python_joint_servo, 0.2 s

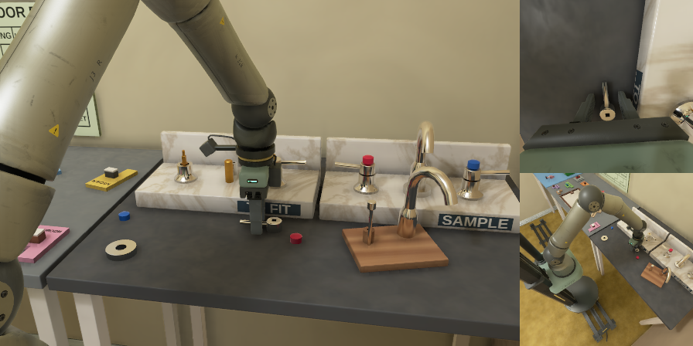R joints 18 37 1 101 -1 42 -113, 544 -161 18, 0 0 -100, 99 11 0, 43. Torso joints 475. Base. Camera -247 -346 460, 90 20 -39, 21 -98 -3
arm.servo_j([0.316, 0.654, 0.010, 1.756, -0.015, 0.732, -1.973])
arm.gripper.move(0.043)
torso.move(0.475)
base.move(0.000, 0.000, 0.000)

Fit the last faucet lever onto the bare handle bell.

arm.servo_j([0.316, 0.654, 0.011, 1.757, -0.015, 0.733, -1.974])
